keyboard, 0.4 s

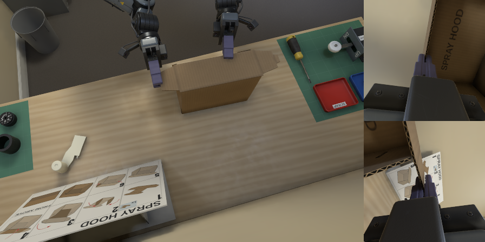R -76 638 342, 21 0 -98, 0 -100 0, 6. L 134 637 429, -5 0 -100, 0 100 0, 2. Base. Camera 819, -1 94 33, 100 1 0

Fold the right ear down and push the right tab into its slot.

R> w1 z43 L> x2
